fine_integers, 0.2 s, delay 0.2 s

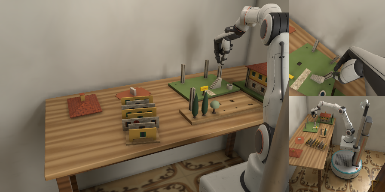R 728 -279 169, 0 0 -100, 100 6 0, 0, tips 21 52 177, 23 79 178, 9 62 105, -14 57 94, -30 56 85. Base. Camera -330 565 621, 84 -30 -46, -35 -94 -3
72826,-27888,16862,21510,22879,22,0,2131,5218,17718,2302,7859,17828,903,6157,10534,-1394,5692,9390,-2992,5585,8491,0,0,0

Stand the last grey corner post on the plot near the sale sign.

72666,-27711,17064,21510,22876,34,45,2136,5134,17669,2253,8150,17826,852,6167,10543,-1430,5677,9375,-2956,5590,8506,-7,-1,0
